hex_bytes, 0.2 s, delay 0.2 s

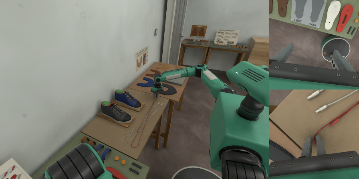R 194 795 1089, -1 100 -1, -82 -1 -57, 13. L -102 449 118, 0 100 0, 41 0 91, 110. Base. Camera 817, -1 54 84, 100 2 0

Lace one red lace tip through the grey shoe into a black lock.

8047F680C800800800E0F7FE7FC801800800800000800800800
